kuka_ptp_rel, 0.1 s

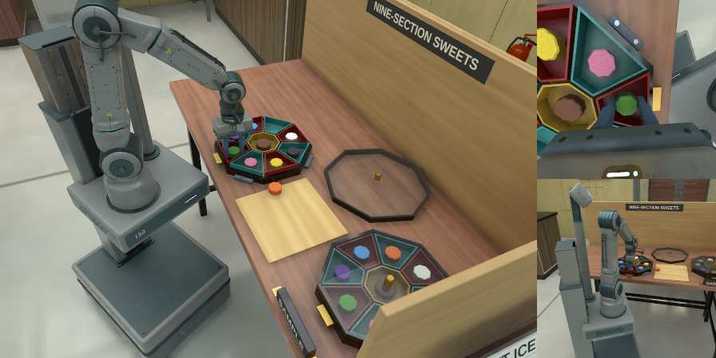R joints -56 0 0 131 1 49 81, 243 271 31, -1 0 -100, -43 -90 0, 39. Torso joints 325. Base. Camera 914 -368 790, -46 56 -69, 75 66 3

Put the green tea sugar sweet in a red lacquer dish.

GRIP(38.2)
